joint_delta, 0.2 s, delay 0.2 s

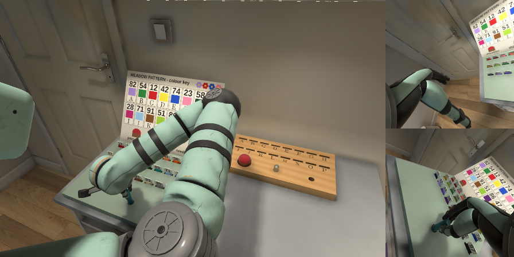R joints 105 56 -96 139 80 -102 149, 426 -102 75, 0 0 -100, 100 -7 0, 11, tips 13 26 105, 20 49 106, 6 50 106. L joints 149 70 -95 121 -115 103 -122, 446 124 344, 0 0 -100, -98 -19 0, 81, tips 13 10 103, 18 -89 104, 3 -90 105. Torso joints 163. Base. Camera -72 -242 639, 80 -12 -59, -18 -98 -5

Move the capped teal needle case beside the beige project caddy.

R504501501503506499501489t501512496i499496498m499495498
